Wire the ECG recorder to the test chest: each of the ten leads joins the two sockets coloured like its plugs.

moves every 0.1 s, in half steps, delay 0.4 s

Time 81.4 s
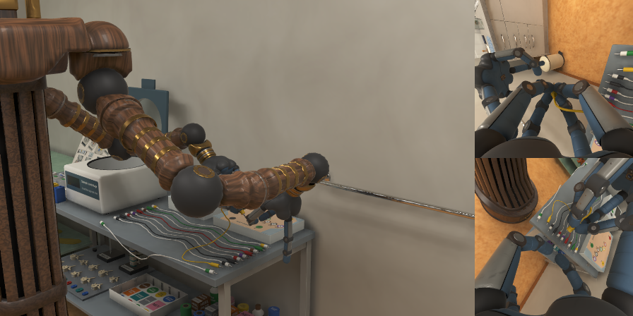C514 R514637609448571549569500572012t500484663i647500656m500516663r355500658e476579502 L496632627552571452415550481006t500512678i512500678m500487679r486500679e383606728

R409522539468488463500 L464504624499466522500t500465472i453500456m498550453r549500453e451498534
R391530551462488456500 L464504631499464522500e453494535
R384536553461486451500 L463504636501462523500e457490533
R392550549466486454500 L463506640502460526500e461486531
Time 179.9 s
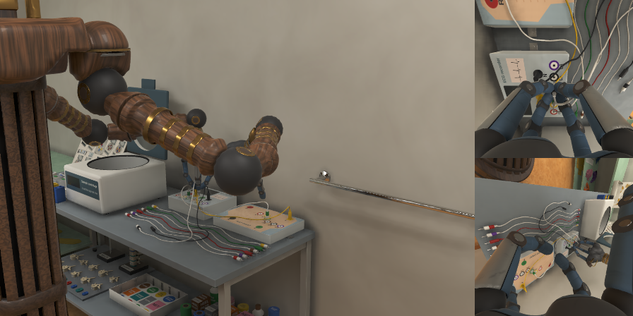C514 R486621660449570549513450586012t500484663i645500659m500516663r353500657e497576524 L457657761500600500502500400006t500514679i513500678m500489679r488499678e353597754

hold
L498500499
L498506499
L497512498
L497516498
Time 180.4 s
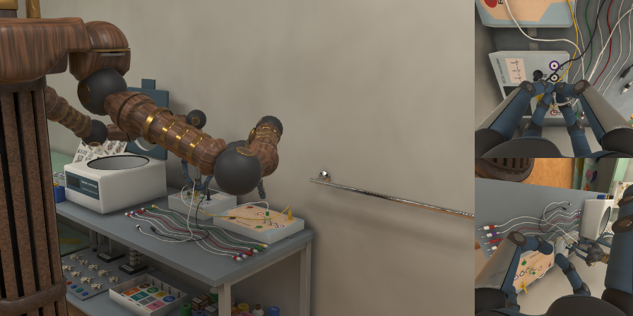C514 R486621660449570549513450586012t500484663i645500659m500516663r353500657e497576524 L457657761500600500502500400006t500514679i513500678m500489679r487499678e353597754

L497520500
L497522500
L497522500e504502498
L497522500
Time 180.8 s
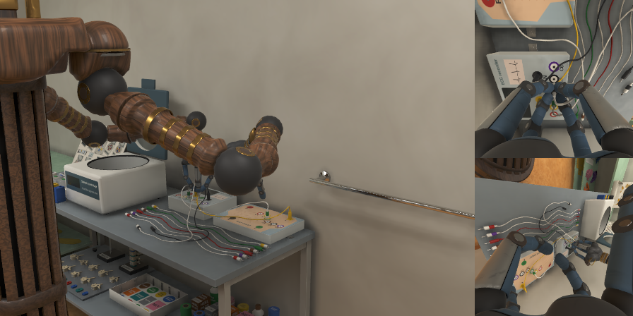C514 R486621660449570549513450586012t500484663i645500659m500516663r353500657e497576524 L457660761500600500502500400006t500514679i513500678m500489679r487499678e353598753

L497522500
L497524498t500471479i461500468m500542465r540501467
L496524499t500468476i457500463m500546460r544501462
L497526500t500465472i453500457m500550454r548501456
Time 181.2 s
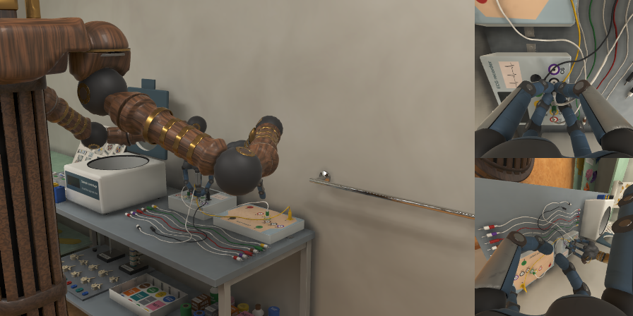C514 R486621660449570549513450586012t500484663i645500659m500516663r353500657e497576524 L457664761500600500502500400006t500514679i513500678m500489679r487499678e352600753

L497528500t500463470i452500454m500551451r549501453
L497528500t500463471
L497528500r549502454
hold
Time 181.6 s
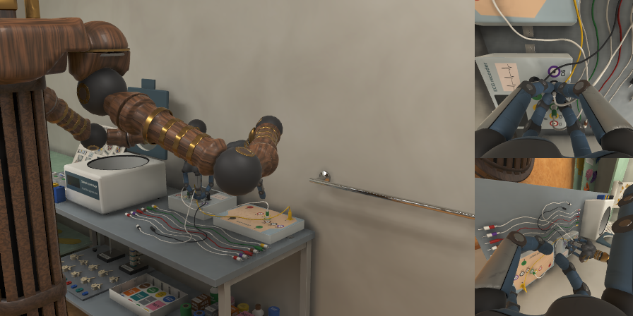C514 R486621660449570549513450585012t500484663i645500659m500516663r353500657e497576524 L457667761501600500502500400005t500513678i512500678m500489679r488499678e353601752

hold
L496528499
hold
Lt500464472i453500456m500550453r548502455
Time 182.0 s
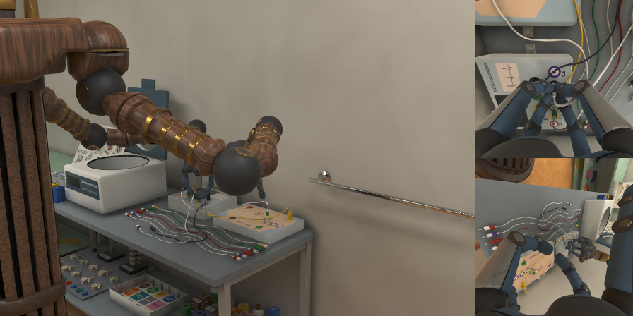C514 R486621660449570549513450586012t500484663i645500659m500516663r353500657e497576525 L457667761501600500502500400005t500513678i512500678m500489679r488498678e353601751

L496520499t500473480i463500469m500539467r538502469
L496512499t500492493i487500490m500514489r514502490
L496506499t500505500i506500500m500493499r494501500
L496500499t500507501i508500501m500490501r491501501
L496496499t500507502i509499502m500489502r491501502
Lt500504501i508499503m500493502
L497494498t500501500m500498501r498500501
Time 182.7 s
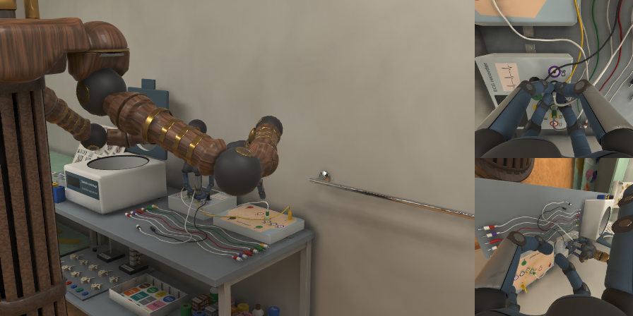C514 R486621660449570549513450586012t500484663i645500659m500516663r353500657e497576525 L457667761500600500502500400007t500515678i513501677m500488678r487499677e353601752

L498490499t500499500m500501500r501500500
L497472500e506482509
L497450500e507474515
L497426500i500499500e507470517
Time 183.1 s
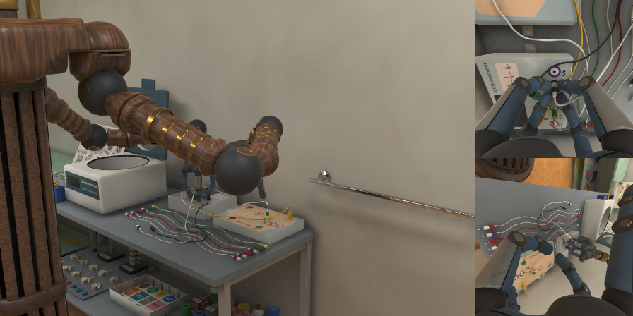C514 R486621660449570549513450586012t500484663i645500659m500516663r353500657e497576524 L457667761500600500502500400025t500522679i522500679m500478679r478500679e352601752

L497412500i498500499e511466520
L496416499i497500499e512466518
L497430500e514470515
L498456499e511472512
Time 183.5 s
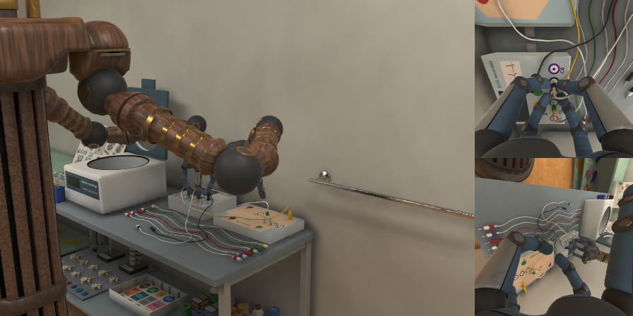C514 R486621660449570549513450586012t500484663i645500659m500516663r353500657e497576524 L457659761500600500502500400023t500521679i524500680m500479679r479500679e352597754

L497476500e508476510
L497492500e505486506
L497498500
hold
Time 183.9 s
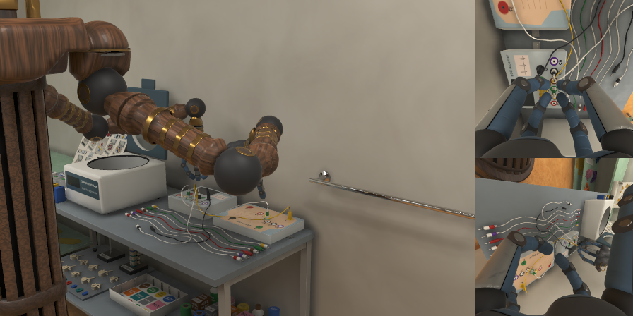C514 R486621660449570549513450586012t500484663i645500659m500516663r353500657e497576524 L457642761501600500502500400023t500521679i521500679m500479679r479500679e354590758

hold
Rr501500501
Rt500488508i497500503m500512508r505500505
Rt500460519i485500510m500541519r517500512
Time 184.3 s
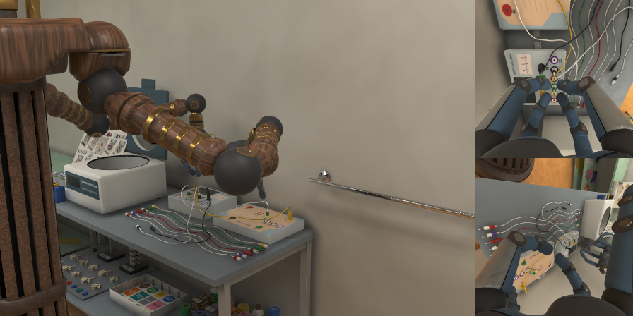C514 R486621660449570549513450586012t500484663i645500659m500516663r353500657e497576524 L457641761500600500502500400023t500521679i521500679m500479679r479500679e354589759

Rt500430519i473500517m500568519r528500518
Rt500426506i472500515m500572508r530500516
Rt500447496i482500507m500556497
hold
hold
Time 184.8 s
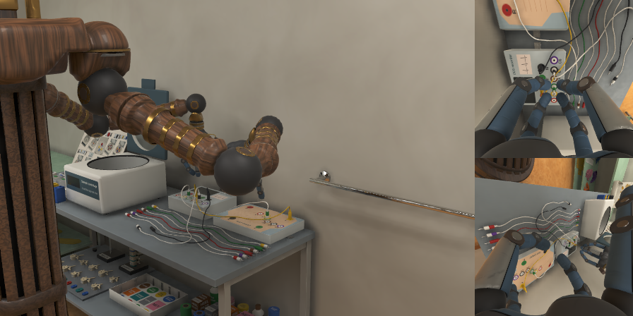C514 R486621660449570549513450586065t500457679i634500668m500541678r365500666e497576524 L457641761500600500502500400023t500521679i521500679m500479679r479500679e354589759

hold
Li501500500r499500500
Lt500513504i517500506m500487504r483500506
Lt500541509i560500509m500459509r440500509
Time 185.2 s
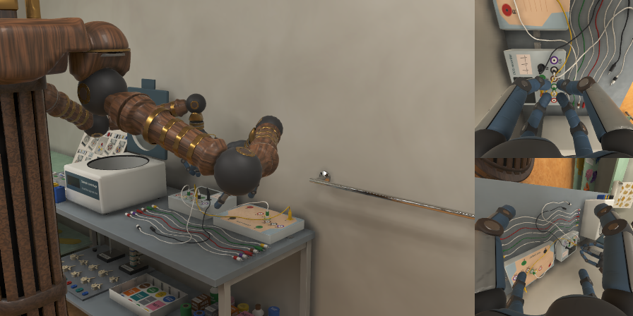C514 R486621660449570549513450586195t500391679i609500679m500608680r389500678e497576524 L457641761500600500502500400023t500521679i521500679m500479679r479500679e354589759

Lt500567504i590500497m500430504r409500497
Lt500567496i594500479m500428495r405500479
Lt500548491m500450491
Lt500524493r470500483
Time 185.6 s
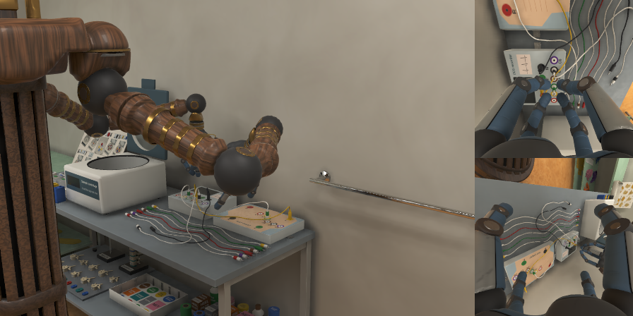C514 R486621660449570549513450586195t500390679i609500679m500610679r389500678e497576524 L457641761500600500502500400038t500529682i531500683m500472682r469500683e354589759

Li514500490r490500492
Li511500491r495500496
Rt500502500i499500500m500499500r502500501 Lt500497500i509500492m500500499r490500491
Rt500508500i494500500m500494500r508500501 L496498499t500485500m500506500
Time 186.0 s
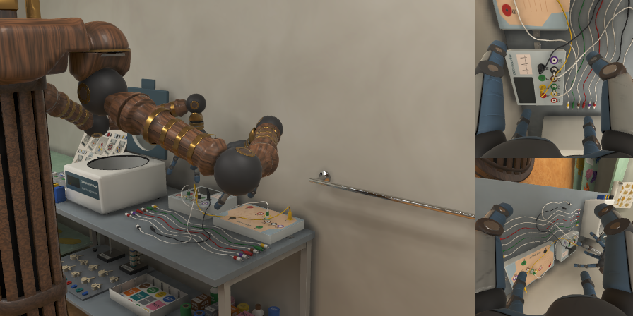C514 R486621660449570549513450586195t500390679i609500679m500610679r389500678e497576524 L457641761500600500502500400191t500606681i632500669m500395681r367500668e354589759

Rt500513500i488500500m500488500r513500500 L494498498t500487500m500512500r492500493
Rt500511500i489500500m500489500r511500500 L486500495500504500500t500490500m500512500
Rt500508500i490500499m500490499r510500499 L480502491500510500500t500494500m500511500e484492508
Rt500505500i489500500m500490500r511500500 L469502485500516500500t500495500m500511500e473480518
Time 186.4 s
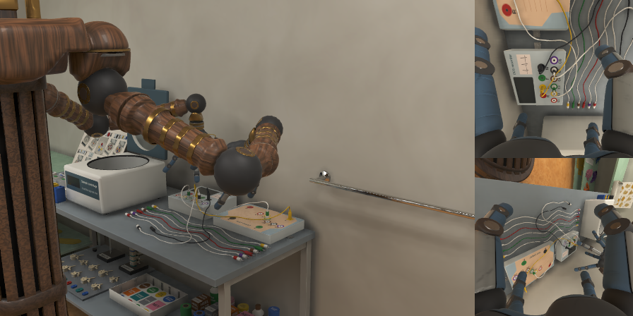C514 R486621660449570549513450586195t500391679i608500679m500609679r391500679e497576524 L457641761500600500502500400196t500608679i644500659m500392679r361500664e354589759

Rt500504500i489500500m500489500r511500500 L458502480500522500500t500495500m500511500e464488516
Rt500506500i488500500m500489500r512500500 L448504476500526500500t500494500m500511500e459502510
Rt500507500i489500500m500489500r512500500 L445504474500528500500t500493500m500511500e455508508
Rt500508500i489500500m500489500r512500500 L444504472497528500500t500493500m500511500e454492514
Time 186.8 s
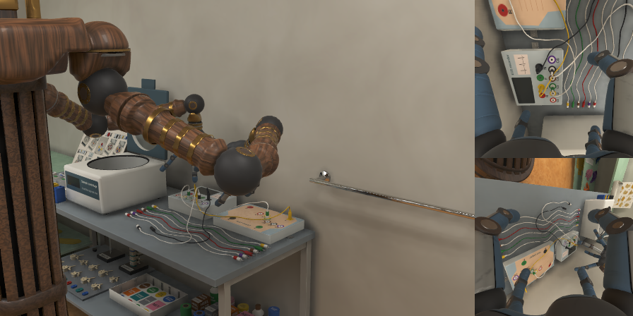C514 R486621660449570549513450586169t500406679i594500679m500594679r406500679e497576524 L454641760500600500497500400167t500593679i646500657m500407679r357500660e349587761

Rt500508500i488500500m500489500r512500500 L442506471497528500500t500492500m500511500e453474521
Rt500509500i488500500m500489500r512500500 L444506472499528502500t500492500m500512500e455482515
Rt500509500i488500500m500488500r512500500 L442506471499530502500t500492500m500512500e457500506
Rt500509500i488500500m500488500r512500500 L444506472499530502500t500492500m500512500e457504502
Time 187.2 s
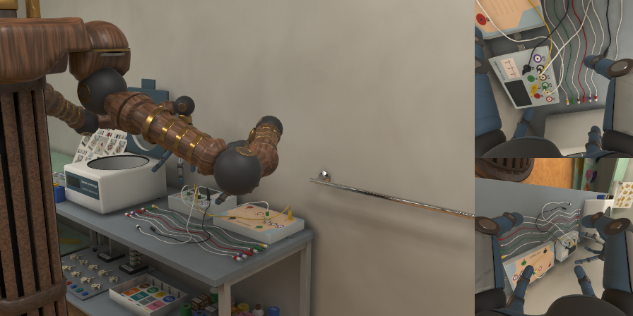C514 R486621660449570549513450586147t500413679i579500679m500580679r421500679e497576524 L443642754501600501477501403145t500585679i646500657m500421679r357500660e338587764

Rt500509500i488500500m500488500r512500500 L444506472499528502500t500492500m500512500e457502502
Rt500511500i488500500m500488500r512500500 L444506472499528502500t500491500m500512500e454500502
Rt500512500i488500500m500487500r512500500 L444506472499528502500t500489500m500513500
Rt500512500i487500500m500487500r512500500 L444506472499528502500t500488499m500513496
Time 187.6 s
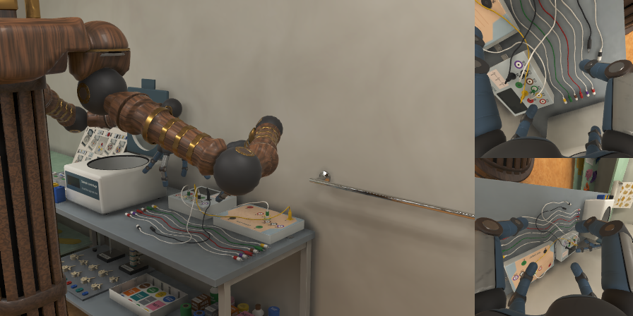C514 R486621660449570549513450586122t500425679i565500679m500566679r436500679e497576524 L431644748501600500456501410121t500575679i646500657m500435679r357500660e327586766

Rt500512500i487500500m500487500r512500500 L444506472499530502500t500488500m500513491
Rt500513500i487500500m500487500r513500500 L441506473500530500500t500488500m500511489
Rt500513500i488500500m500487500r512500500 L441506473500528500500t500488499m500511488e454492499
Rt500513500i494500500m500494500r506500500 L444506472499528502500t500488493m500511492e458488500
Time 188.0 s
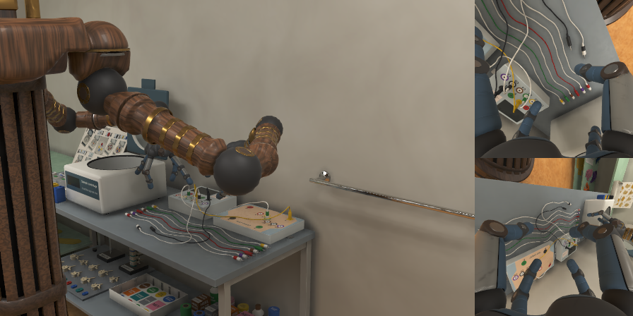C514 R486621660449570549513450586093t500439679i550500679m500551679r450500679e497576524 L419645742500600500437501422093t500563679i646500657m500450679r357500660e317586766

Rt500513499i495500499m500495499r505500499 L448508473499528502500t500488489m500511496e462490498
Rt500502500i496500499m500495499r504500499 L453518477499524502500t500490488m500510499
Rt500508496i484500493m500483493r516500493 L461532480499520502500t500488491m500512500
Rt500503500i499500500m500499500r501500500 L472552485499514502500t500490495m500506500
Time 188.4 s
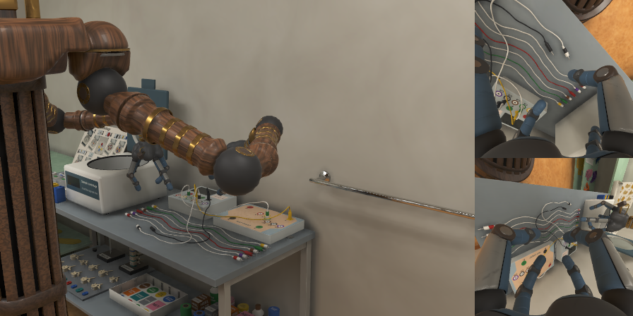C514 R486621660449570549513450586061t500455679i535500679m500536680r465500679e497576524 L407647735501600501421501438062t500547678i646500657m500466665r357500660e306585765

Ri504500502r496500502 L481570492500508500500t500493498m500506499
Rt500501502 L491580496t500496499m500504499
Rt500505498i493500497m500493497r507500497 L494582498t500496500
Rt500501500i501500500m500501500r499500500 L497572498t500496500e496542475
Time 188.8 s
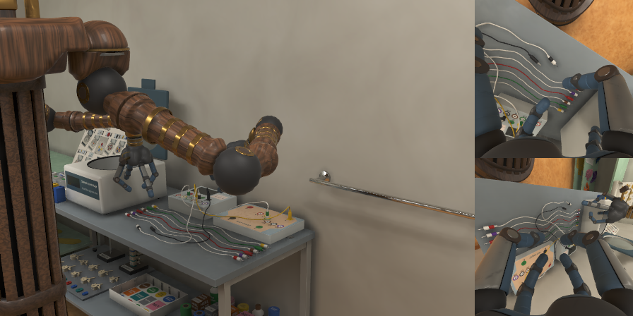C514 R486621660449570549513450586040t500466677i525500676m500525676r475500676e497576524 L398653731500600500412500453033t500531664i646500657m500479664r357500660e298586763

L498560499t500494500e496538478
L497540500t500495500
L497520500t500495500
Lt500499499m500502499
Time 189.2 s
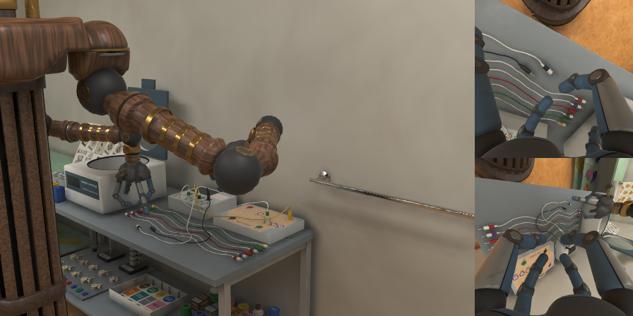C514 R486621660449570549513450586039t500469678i528500677m500527677r472500677e497576524 L396670730500600500411500455022t500525663i646500657m500484663r357500660e296594758

L498500499t500495496i496500504m500510494r500500499
Lt500499500i500501500m501500500r497500497
Lt500495497i497500503m500506496r499500499
Lt500500502i502500498m500495503r495500496
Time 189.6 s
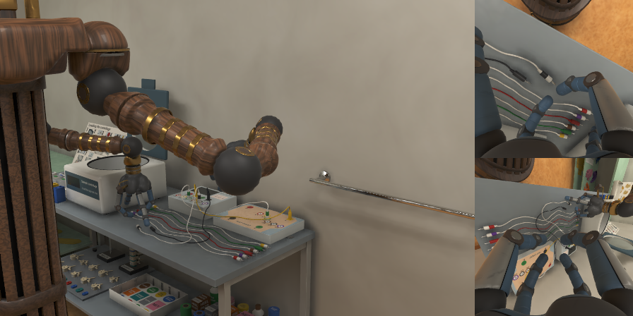C514 R486621660449570549513450586044t500468679i532500679m500531678r468500679e497576524 L396678730500600500411500455015t500518663i646500657m500484663r357500660e296597756

L498502499
L498506496500498500500
L499516494500496500500i501500499r498500498
L500526497
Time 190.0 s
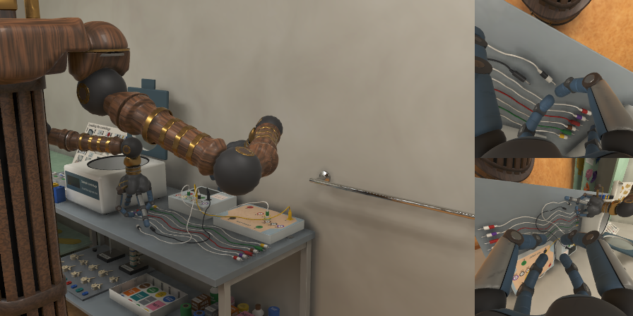C514 R486621660449570549513450586044t500468679i532500679m500532678r468500679e497576524 L396678730500600500411500455006t500515660i644500659m500489659r359500662e296597756

L498532499
L497534500
L497526500
L497514500
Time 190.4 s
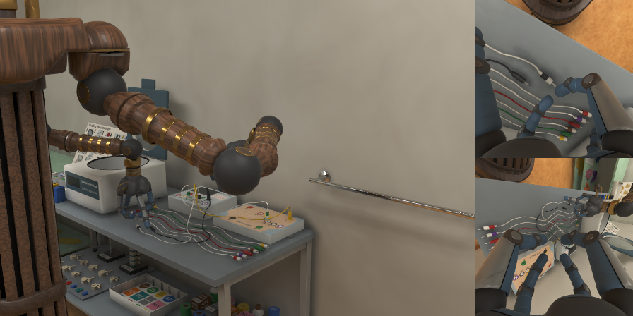C514 R486621660449570549513450586044t500468679i532500679m500532678r468500679e497576524 L396681729500600500411500453012t500516663i646500657m500485662r354500658e296599755

L498506499
hold
hold
hold
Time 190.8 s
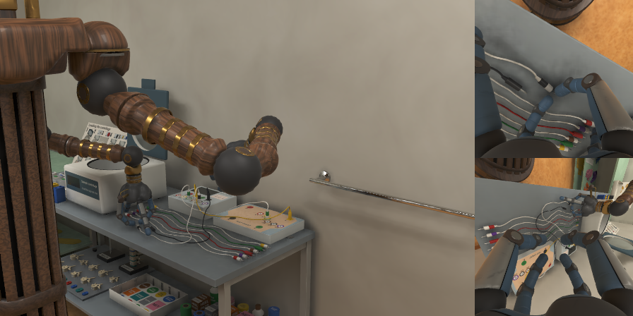C514 R486621660449570549513450586044t500468679i532500679m500532678r468500679e497576524 L396687729500600500411500453012t500516663i646500657m500484662r354500658e296601754

Lr501500501
hold
L498500499
Lr502500501
hold
Lr502500502
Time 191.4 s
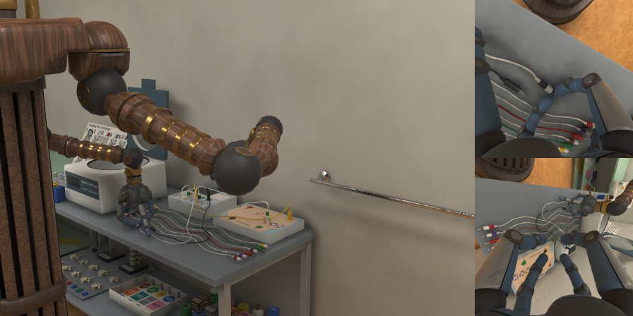C514 R486621660449570549513450586044t500468679i532500679m500532678r468500679e497576525 L396688729500600500411500454012t500516663i646500657m500484662r353500657e296601753

Lr501500501
Lt500496500m500503500
Lt500495500m500504500r501500501
Lt500495500m500505500
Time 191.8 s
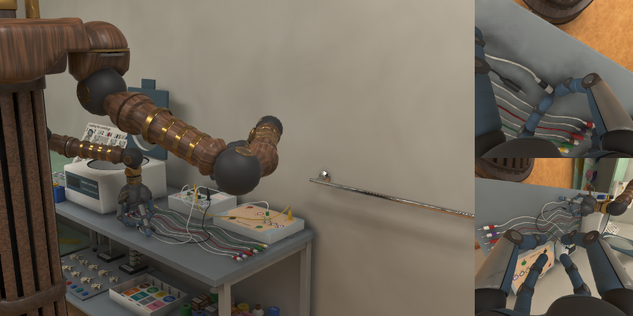C514 R486621660449570549513450586044t500468679i532500679m500532678r468500679e497576525 L396688729500600501411500453012t500516663i646500657m500484662r354500657e296601753

Lt500495500m500505500
Lt500495500m500505500r501500501
Lt500496500m500505500
Lt500497497i498500501m500505496r502500502
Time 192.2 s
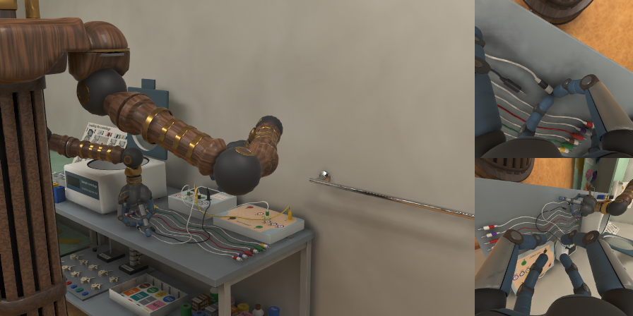C514 R486621660449570549513450586044t500468679i532500679m500532678r468500679e497576524 L396688729500600501411500453004t500511663i646500657m500488663r353500657e296601753

Li496500504m500505495r505500504
Lt500496497i495500504m500507495r506500505
Lt500495497i494500505r506500505
R497498500 Lm500508495r507500506
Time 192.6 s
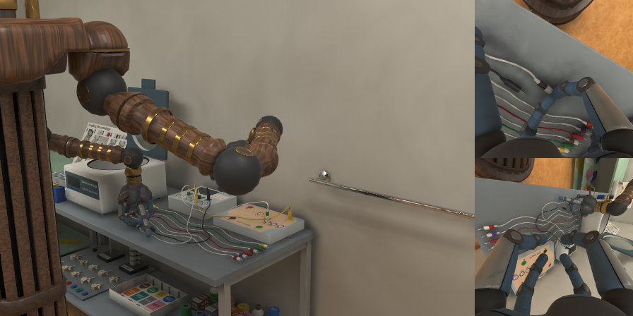C514 R486621660449570549513450586044t500468679i532500679m500532678r468500679e497576524 L396688729500600500411500454000t500507663i645500658m500491664r354500657e296601753

R493496503 Lt500494496i496500503m500509494r507500506
R485492511 L498498499t500494495i496500503m500510493r508500506
R464484526 L498490499
R445476544 L498478499t500493494i497500503m500511491r508500506
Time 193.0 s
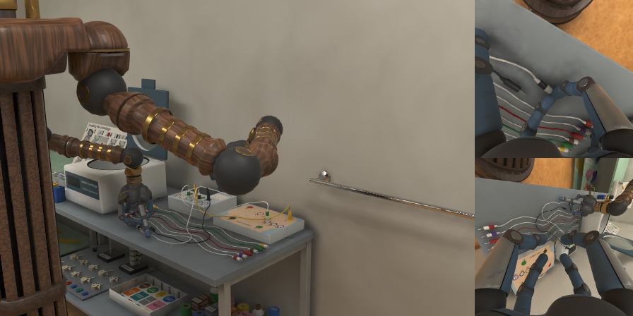C514 R486621660449570549513450586044t500468679i532500679m500532678r468500679e497576525 L396688729500600501412500453000t500507663i639500663m500492663r356500659e297601754

R423468564e537488555 L498460499497500498500
R411462572e544482570 L505442496493498495500t500492493i497500502m500513490r505500504
R412462570e542484576 L519428487489494492500t500491493i502500498m500513489r504500503
R427468559e534488570 L539420476480492486500
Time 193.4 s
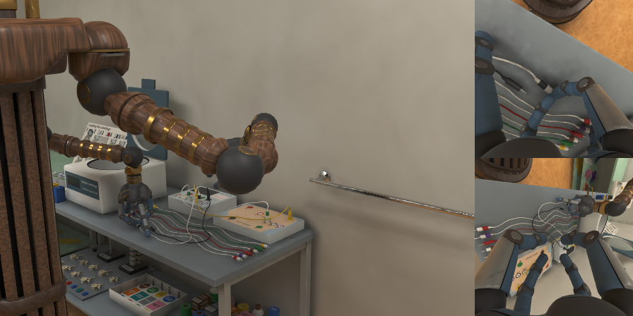C514 R479618666449570549513450586044t500468679i532500679m500532678r468500679e500576529 L396685729500600501411500454000t500507663i636500666m500492664r363500664e296600754

R451478539 L559418461471488479500t500490492i498500501m500515488r503500502
R472486519 L576420451464482472500t500490491i495500503m500516487r503500502
R487492505 L585422445460480470500t500489491i494500504m500516486r503500502e509546467
R496498499 L586424443459480468500t500489490i495500503m500517485e514550463
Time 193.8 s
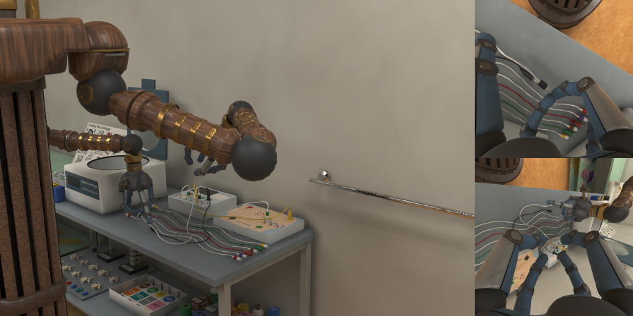C514 R461611681449571548513451586044t500468679i532500679m500532678r468500679e509571544 L401670726506599492413502450000t500507663i636500666m500492664r368500668e295599755

R498502499 L586426443457480467500t500488490m500518485r503500501e515558454
R495506504 L581432447460480470500i497500502m500518484r503500501e516560450
R486514512 L566444458467484474500t500487489i497500502m500519483r502500501e517550455
R476528520 L546460469475488480500
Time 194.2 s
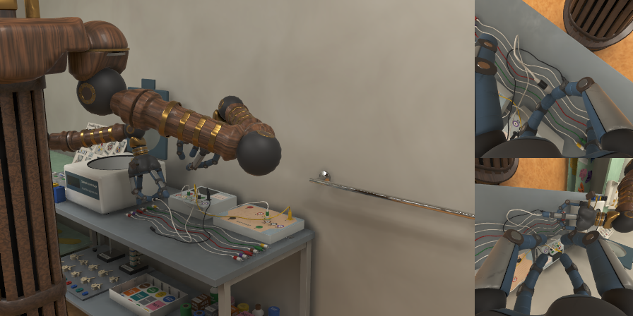C514 R458609684449571549513450586044t500468679i532500679m500532678r468500679e510571547 L420653714529590468422503438000t500507663i630500669m500492664r370500670e297608748

R465544529 L525478481486494488500t500487488i497500501m500521482r502500501
R456554538 L509492491495498494500t500486488i497500501m500521481r503500502
R454558541e501530557 L502498497t500486487i498500501m500522480
R455556539
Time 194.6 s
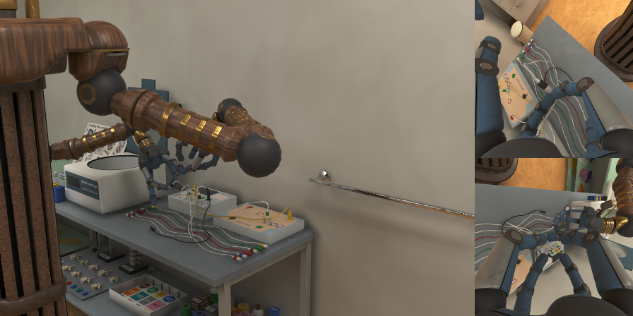C514 R455613686448570549513450586044t500468679i532500679m500532678r468500679e510574550 L435640704549573452430500428000t500507663i627500672m500492664r373500671e301618740

R463548532 Lt500485486i498500501m500523478r502500501
R468536524
R481520513 Lt500484485i497500502m500524477r503500501
R491508506 Lm500525476r503500501
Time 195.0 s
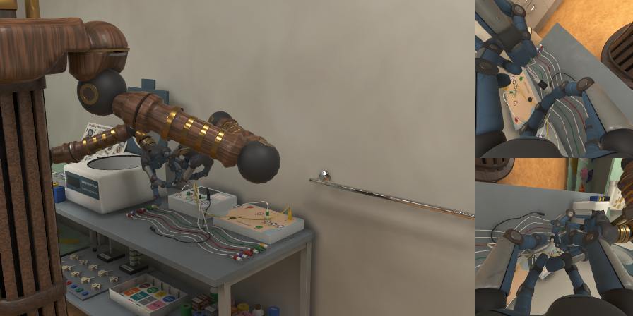C514 R446625695448570549513450586044t500468679i532500679m500532678r468500679e510581561 L437639703551571451431500428000t500507663i624500673m500492664r376500673e301619738

R497502500 L498498499t500483484i497500502m500526475r503500501
hold
Lt500482483i497500501m500527473r502500501
hold
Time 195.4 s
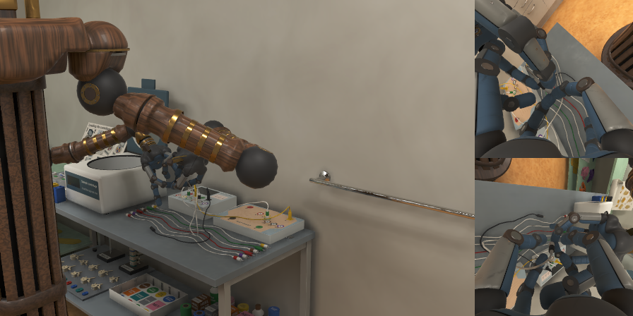C514 R442631699448570549513450586044t500468679i532500679m500532678r468500679e509585565 L437639703551571451431500428000t500507663i621500674m500492664r379500674e301619738

Lt500482482i498500501m500528472r502500502
hold
R500500497
Li498500501r502500501
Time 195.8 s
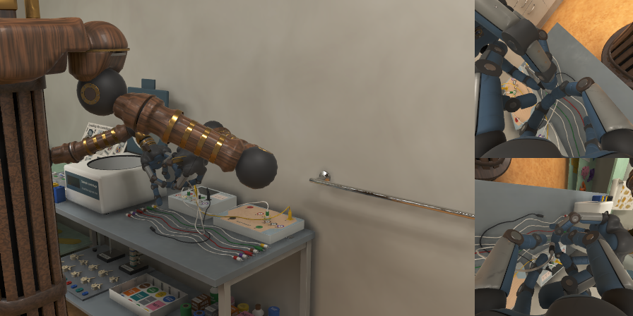C514 R442631699449570549513450586044t500468679i532500679m500532678r468500679e509585565 L437639703551571451431500428000t500507663i618500676m500492664r382500675e301619738

hold
R498498499
hold
hold
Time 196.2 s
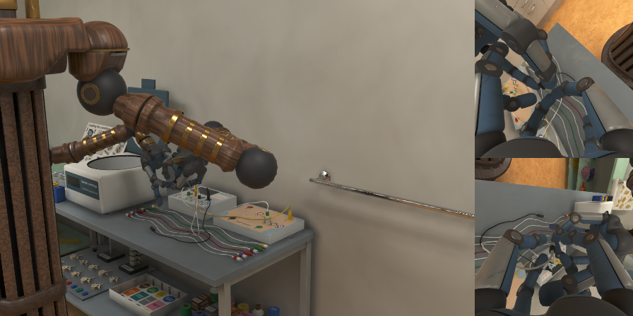C514 R442631699449570549513450586044t500468679i532500679m500532678r468500679e509585565 L437639703551571451431500428000t500507663i617500677m500492664r383500677e301619738

Rt500503500i497500500m500498500r503500500
R498500499501502498500t500504500i495500500m500496500r504500500
R500500500t500504500r505500500
R500500500502504497500t500504500i495500500m500496500r505500500
